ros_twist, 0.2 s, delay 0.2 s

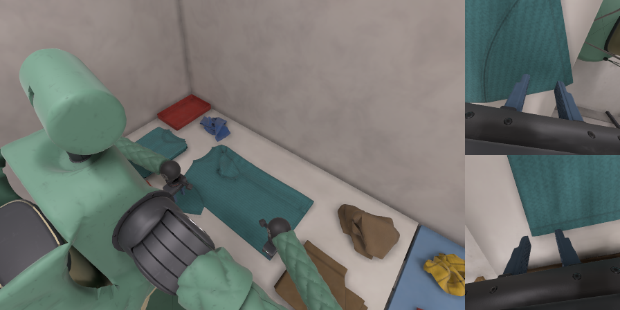R 438 -309 44, 0 0 -100, 100 0 0, 40. L 355 202 61, 3 0 -100, -100 -5 -3, 41. Base. Camera -3 -470 1124, 51 45 -73, 66 -75 0

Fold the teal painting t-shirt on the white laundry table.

right_twist: {linear: {x: 0.000, y: 0.006, z: -0.023}, angular: {x: 0.00, y: 0.00, z: 0.00}}
right_gripper: {position: 0.040}
left_twist: {linear: {x: -0.025, y: 0.000, z: -0.034}, angular: {x: 0.00, y: 0.01, z: -0.02}}
left_gripper: {position: 0.041}
cmd_vel: {linear: {x: 0.000, y: 0.000}, angular: {z: 0.00}}
